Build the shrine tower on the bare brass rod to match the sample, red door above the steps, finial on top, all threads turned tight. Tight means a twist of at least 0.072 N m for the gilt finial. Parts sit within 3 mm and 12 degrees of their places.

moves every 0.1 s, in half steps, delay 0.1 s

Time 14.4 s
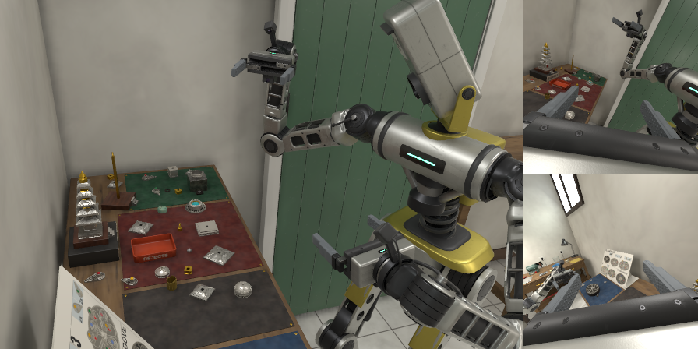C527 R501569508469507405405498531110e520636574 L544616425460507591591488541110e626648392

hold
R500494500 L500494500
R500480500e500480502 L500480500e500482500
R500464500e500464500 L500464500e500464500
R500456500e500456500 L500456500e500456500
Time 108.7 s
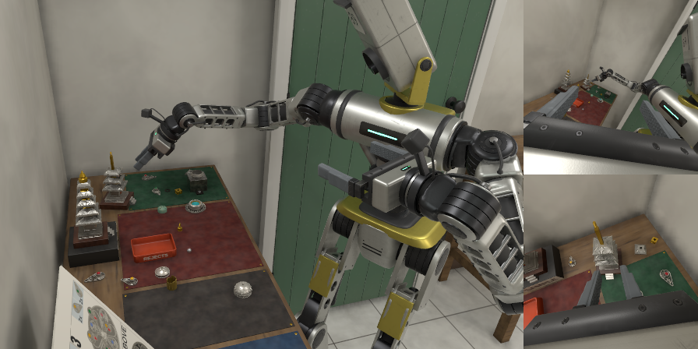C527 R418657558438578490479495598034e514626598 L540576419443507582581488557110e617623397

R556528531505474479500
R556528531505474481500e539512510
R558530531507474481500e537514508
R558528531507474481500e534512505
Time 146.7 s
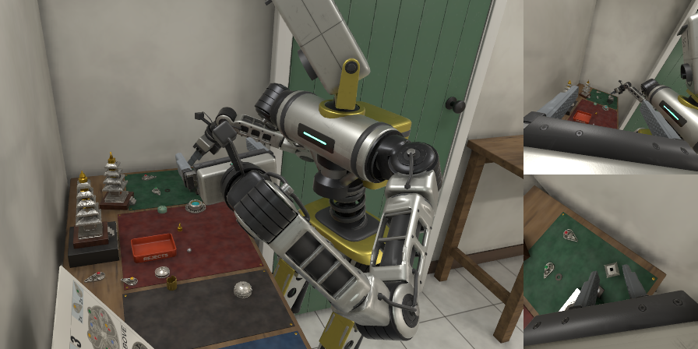C527 R448675604449584520537500593042e545643580 L484576419464507593592488537110e555623380

R489546503499500498500
R498534501499500498500
R500522502
R500512500
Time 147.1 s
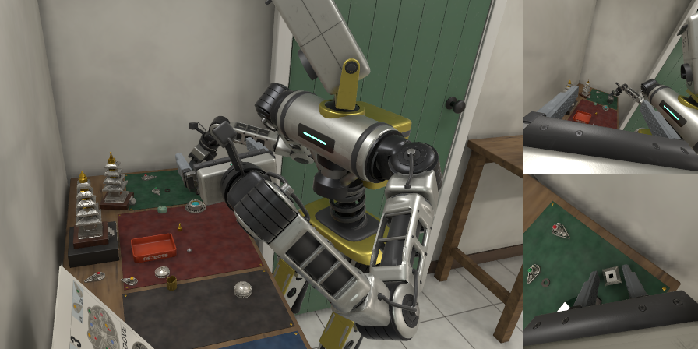C527 R446684605451585519536500593042e543645579 L484576419464507593592488537110e555623380

R500504500
hold
hold
R500500500500500500478
hold
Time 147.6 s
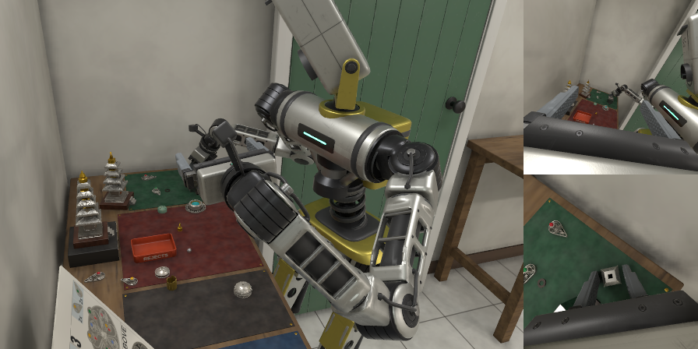C527 R446685605451585519536500593042e543646579 L484576419464507593592488537110e555623380

hold
hold
R500492500
R500476500
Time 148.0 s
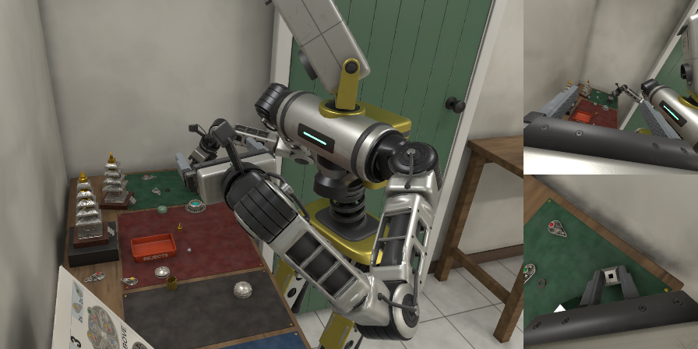C527 R446685605451585519536500593029e543645579 L484576419464507593592488537110e555623380

R495452495
R489430485500498500500
R475424469500494500500
R458436448500488500500
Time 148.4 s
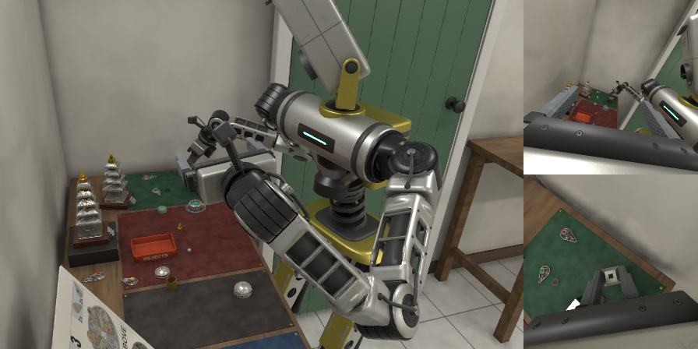C527 R444673603450585518535500594029e540642584 L484576419464507593592488537110e555623380

R445446432500486500500
R440452427500486500500
R441454425500486500500
R441454425500484500500
